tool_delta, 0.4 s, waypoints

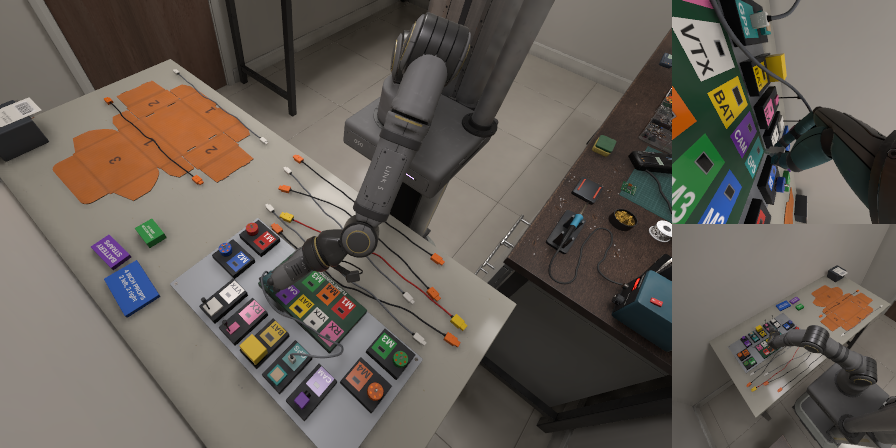R -99 645 316, -54 77 33, -68 -18 -71, 0, tips 8 30 105, 14 45 106, 6 37 55. Base. Camera 696, 4 82 58, 100 -5 0

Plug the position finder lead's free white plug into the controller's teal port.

R467479462504497488500t505509498i501491497m500500499 B500500500
